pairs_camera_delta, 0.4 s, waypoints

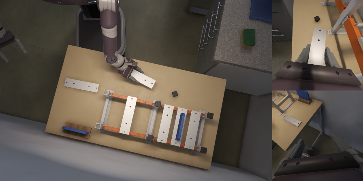R -636 -187 1392, 33 72 62, -89 45 -6, 94. L 12 -78 1444, 61 42 67, -47 87 -12, 49. Base. Camera 1522, 0 -13 -99

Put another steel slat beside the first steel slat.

R: position x=+0 y=+0 z=+0 rotation rx=-0.1 ry=-0.1 rz=+0.0 | L: position x=-21 y=+24 z=-81 rotation rx=+0.4 ry=+3.0 rz=+25.5 grip=-10 | base forward=+0 left=+0 turn_left=+0.0
